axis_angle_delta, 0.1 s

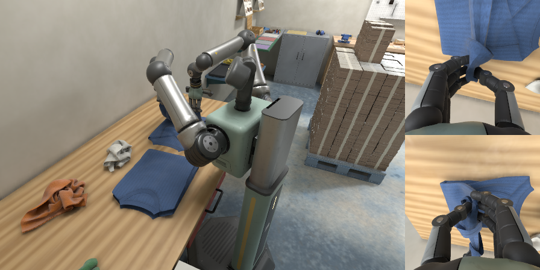R 392 -126 1033, 4 -17 -99, -32 93 -17, 5, tips 0 -9 143, 23 5 144, 0 14 147, -23 8 145. L 599 -66 1032, 4 -16 -99, -31 94 -16, 7, tips 0 11 143, 23 -11 145, 0 -14 147, -23 -10 145. Base. Camera -338 786 1635, 50 -67 -55, -79 -62 3

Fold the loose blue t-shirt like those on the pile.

right position: 0.1 -2.1 -0.1; rotation: -0.30 -0.09 -0.95 1.8; gripper: 0.0; thumb: 0.0 0.8 -0.4; index: 0.0 0.0 0.0; middle: 0.0 -0.9 -0.3; ring: 0.0 -0.2 -0.1
left position: 0.3 -2.6 0.0; rotation: -0.20 -0.16 -0.97 1.3; gripper: 0.0; thumb: 0.0 -0.8 -0.3; index: 0.0 0.4 -0.2; middle: 0.0 0.8 -0.2; ring: 0.0 0.2 -0.1
base: -0.4 0.9 1.4
